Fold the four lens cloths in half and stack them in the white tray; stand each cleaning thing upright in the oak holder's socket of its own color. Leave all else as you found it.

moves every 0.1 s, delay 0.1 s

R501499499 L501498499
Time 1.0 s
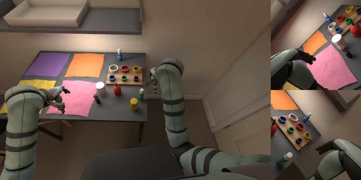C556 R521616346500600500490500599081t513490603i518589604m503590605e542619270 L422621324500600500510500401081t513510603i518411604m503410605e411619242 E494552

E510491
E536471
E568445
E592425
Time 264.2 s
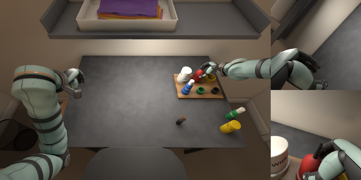C558 R591637368456589508526504597034t513513604i517560605m504560605e613545291 L445600323500600507498507400029t513481604i518440605m503440605e430620261 E500552

R498502499
R499502499
R499501498
hold
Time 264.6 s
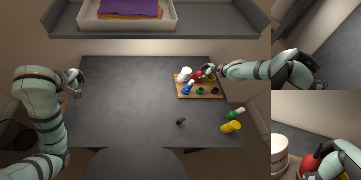C558 R591638368456589508526504597034t513513604i517560605m504560605e613547291 L445600323500600507498507400029t513481604i518440605m503440605e430620261 E500552

hold
Rt500513498i500492498m500496499
Rt500504500i500497500m500499500
Rt500499500i500501500m500501500
Rt500499500i500501500m500501500
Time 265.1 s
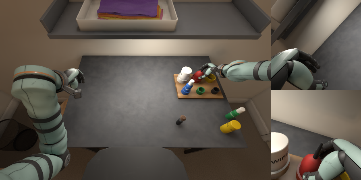C558 R591639368456590508526504597037t513512604i518561605m504561605e613547291 L445600323500600507498507400029t513481604i518440605m503440605e430620261 E500552

Rt500499500i500502500m500502500
Rt500499500i500502500m500502500
Rt500496500i500506500m500507500
Rt500490500i500513500m500513500
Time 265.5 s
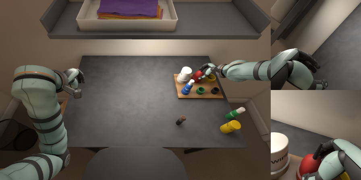C558 R591639368456590508526504597041t513510604i518564605m504563605e613547291 L445600323500600507498507400029t513481604i518440605m503440605e430620261 E500552

hold
Rt500495500
Ri500502500
Rt500501500
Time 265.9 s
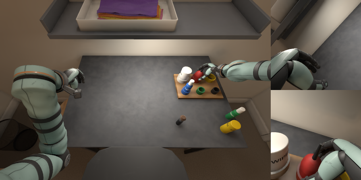C558 R591639368456590508526504597062t513502604i518576605m504576605e613547291 L445600323500600507498507400029t513481604i518440605m503440605e430620261 E500552

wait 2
R500493499
R503486499
R508479497
R512475495500501499500
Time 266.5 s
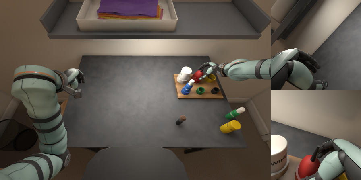C558 R593635368456589508526504597061t513502604i518576606m504576605e612540292 L445600323500600507498507400029t513481604i518440605m503440605e430619261 E500552

R512478488500504498500
R512484481499506495500
R514487477499507493500
R514489477500508491500
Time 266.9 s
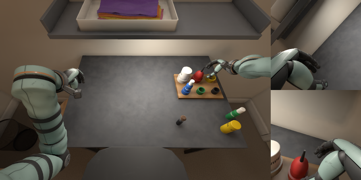C558 R599627362462592510532504595061t513502604i518576606m504576605e623541277 L445600323500600507498507400029t513481604i518440605m503440605e430620261 E500552

R512490476500506490500
R511490475499502490500
R511492475498498490500
R511493475497494490500
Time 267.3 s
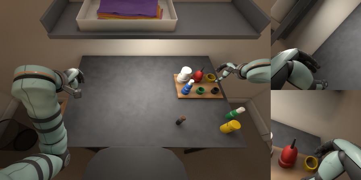C558 R606623350479597510538498593061t513502604i518576606m504576605e628538267 L445600324500600507498507400029t513481604i518440605m503440605e430619261 E500552

R511494476497492491500
R510494477497492492500
R510494476497491492500
R510495475497491492500
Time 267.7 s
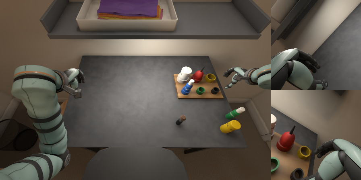C558 R611621341490599505527498596061t513502604i518576606m504576605e629533259 L445600324500600507498507400029t513481604i518440605m503440605e429619261 E500552

R509496473497493494500
R508497471498496497500
R508498470499498499500
R507500469
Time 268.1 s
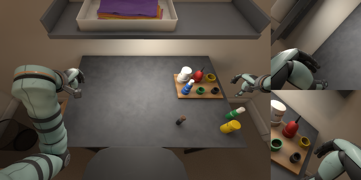C558 R616620329497600501518499598061t513502604i518576606m504576605e630529250 L445600324500600507498507400029t513481604i518440605m503440605e430619261 E500552

R506501469
R505502470
R504502473
R503502477
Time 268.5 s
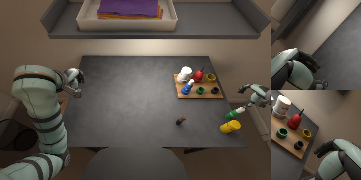C558 R619622315497600501518499598061t513502604i518576606m504576605e630525242 L445600324500600507498507400029t513481604i518440605m503440605e429619261 E500552

R501502483
R500501489
R499500494
hold
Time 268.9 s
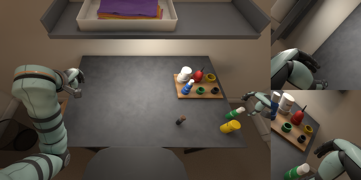C558 R619623310497600501518500598061t513502604i518576606m504576605e630524239 L445600324500600507498507400029t513481604i518440605m503440605e429619261 E500552

hold
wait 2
R500498499
R500498500
R500498500
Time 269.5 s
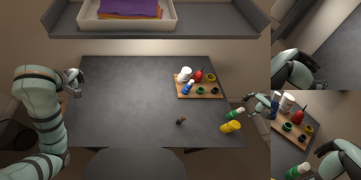C558 R619623310497600501518500598061t513502604i518576606m504576605e630524239 L445600324500600507498507400029t513481604i518440605m503440605e429619261 E500552

hold
hold
R499502499t500503500i500498500m500497500
R499506499t500505500i500496500m500495500
R498510499500500499500t500505500i500496500
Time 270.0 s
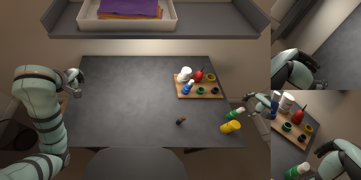C558 R620625310497600501518500598057t513504604i518574605m504573605e630525240 L445600324500600507498507400029t513481604i518440605m503440605e429619261 E500552

R498513499t500505500i500496500m500495500
R499515499t500504500i500496500
R498516499t500503500i500498500m500499500
R498515499t500510499i500494499m500497499
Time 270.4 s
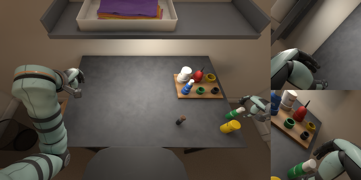C558 R619631310497600501518500598048t513509604i518570605m504569605e631529245 L445600324500600507498507400029t513481604i518440605m503440605e429619261 E500552

R498514499t500502500i500499500m500499500
R498513498t500499500
R498511499i500501500
R499507499
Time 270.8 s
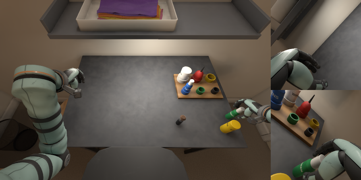C558 R619638310497600501518500598044t513511604i518568605m504568605e631533249 L445600324500600507498507400029t513481604i518440605m503440605e429619261 E500552

R499504499
hold
hold
hold
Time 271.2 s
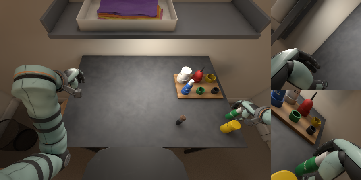C558 R619640310497600501518500598045t513511604i518568605m504568605e631534250 L445600324500600507498507400029t513481604i518440605m503440605e429619261 E500552

Rt500505500i500495500m500495500
hold
Rt500505500i500495500m500495500
Rt500504500i500496500m500495500
Rt500504500i500496500m500495500
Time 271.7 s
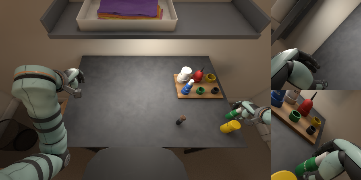C558 R619640310497600501518500598034t513516604i518562605m504562605e631534250 L445600324500600507498507400029t513481604i518440605m503440605e429619261 E500552

Rt500504500i500496500m500495500
Rt500504500i500496500m500495500
Rt500504500i500496500m500495500
Rt500504500i500496500m500495500
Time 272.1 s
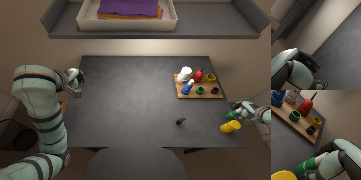C558 R619640310497600501518500598025t513520605i517557605m504556606e631534250 L445600324500600507498507400029t513481604i518440605m503440605e429619261 E500552

Rt499499500i500496500m499500500
Rt500505499i500498500m500498499
Rt501513497i500494498m500496498
Rt502521494i500490496m500493497
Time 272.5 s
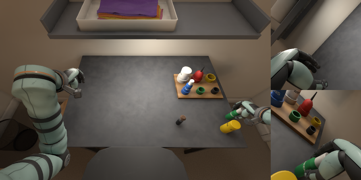C558 R619640310497600501518500598023t513520604i518556605m504555605e631534250 L445600324500600507498507400029t513481604i518440605m503440605e429619261 E500552

Rt502521493i500489496
Ri499488496m500492497
Rt501520494
hold
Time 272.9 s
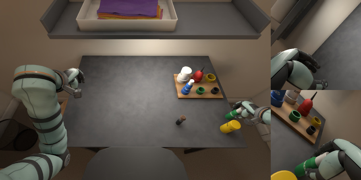C558 R619640310497600501518500598021t513522604i517556605m503555605e631534250 L445600324500600507498507400029t513481604i518440605m503440605e429619261 E500552

hold
hold
R499493500
R499487501
R498481505
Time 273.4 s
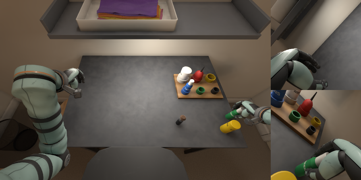C558 R618638310497600501518500598021t513522604i517556605m503555605e631533248 L445600324500600507498507400029t513481604i518440605m503440605e429619261 E500552

R495478511
R490481516
R485487519
R482490520
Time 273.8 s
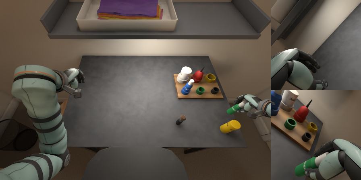C558 R616631316497600501518500598021t513522604i517556605m503555605e631531249 L445600324500600507498507400029t513481604i518440605m503440605e429619261 E500552

R481491520
R481492519503501498500e497503518
R481492517505502496500e497504518
R483493514507503495500
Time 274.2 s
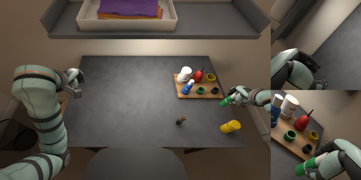C558 R607627326500600504520496598021t513522604i517556605m503555605e630532256 L445600324500600507498507400029t513481604i518440605m503440605e430619261 E500552

R485495510508504495500
R486495509509504495500
R486495508510505494500
R484496510509505494500
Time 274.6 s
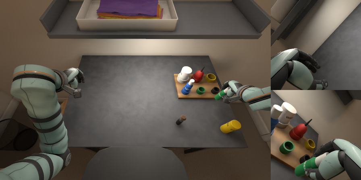C558 R602626330508599515525483595021t513522604i517556605m503555605e629536262 L445600323500600507498507400029t513481604i518440605m503440605e430619261 E500552

R481497512508504495500
R479498515506502496500
R479500516
R481501514
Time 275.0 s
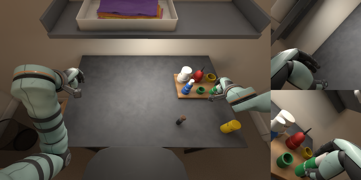C559 R594625337515596524528472592021t513522604i517556605m503555605e626543271 L445600323500600507498507400029t513481604i518440605m503440605e430619261 E500552

R484502511
R488502508
R492501505
R496500502
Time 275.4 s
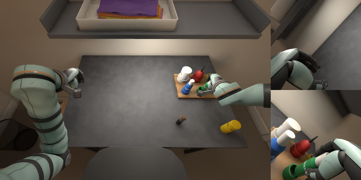C559 R588627342516596525528472592021t513522604i517556605m503555605e624546276 L445600323500600507498507400029t513481604i518440605m503440605e430619261 E500552

hold
hold
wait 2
R499500499501501500500
R499501499
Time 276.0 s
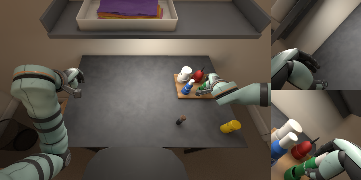C559 R588627342515596525528472592021t513522604i517556605m503555605e623547277 L445600323500600507498507400029t513481604i518440605m503440605e430619261 E500552

R500501499
R500502499
R499502498
R499501499499500501500
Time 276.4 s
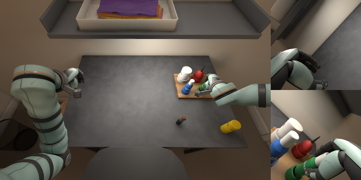C559 R588629342516595525528471591021t513522604i517556605m503555605e623548277 L445600323500600507498507400029t513481604i518440605m503440605e430619261 E500552

R499501500498500501500
R500500500497500502500
R501498501495500503500
R502498502495500503500e498491503
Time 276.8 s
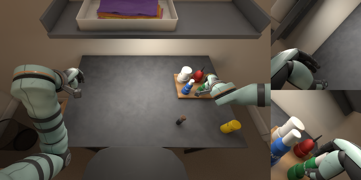C559 R588630343512597520529477593021t513522604i517556605m503555605e623547277 L445600323500600507498507400029t513481604i518440605m503440605e430619261 E500552

R502498502496500503500
R501497502496500503500t500520494
R501498502495500503500
R501498502495500503500
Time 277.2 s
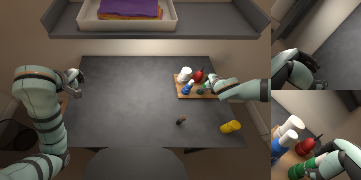C558 R589631344508599514530484594021t513522604i517556605m503555605e623544278 L445601324500600507498507400029t513481604i518440605m503440605e430620261 E500552

R501499502496500503500
R501499502496500503500
R501499502495500503500
R501499502496500503500
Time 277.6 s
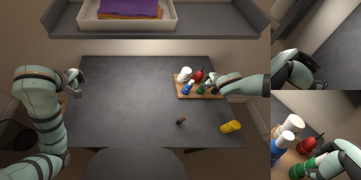C558 R589631345503600507531492595021t512522604i517555605m503555605e622542278 L445600324500600507498507400029t513481604i518440605m503440605e430619261 E500552

R501499501497500502500
R501499501498500501500
R500499500499500501500
hold
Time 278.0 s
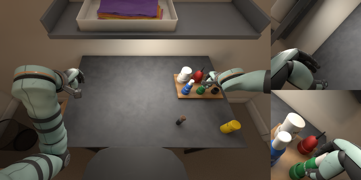C558 R590632346500600503531497595021t512522604i517555605m503555605e622542279 L445600324500600507498507400029t513481604i518440605m503440605e430619261 E500552

hold
R499499499
R499501499
R499502499
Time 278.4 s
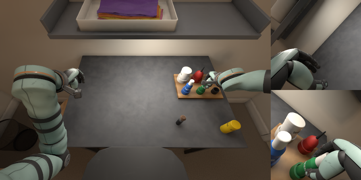C558 R590632345500600503531497595021t512522604i517555605m503555605e622542279 L445600324500600507498507400029t513481604i518440605m503440605e430620261 E500552

R499502499
R500501500
R500501499
R499502499
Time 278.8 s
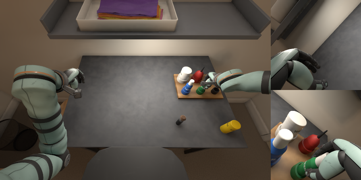C558 R590634346500600503531497595021t512522604i517555605m503555605e622543279 L445600324500600507498507400029t513481604i518440605m503440605e430619261 E500552

R499502499
R499502499
R499502499
R499501499
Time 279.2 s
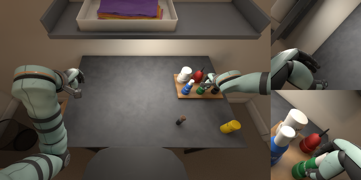C558 R590636346500600503531497595021t512522604i517555605m503555605e622544280 L445600324500600507498507400029t513481604i518440605m503440605e430619261 E500552

R499500499
hold
R499499499
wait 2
R500499499t501515496i500491498m501494499
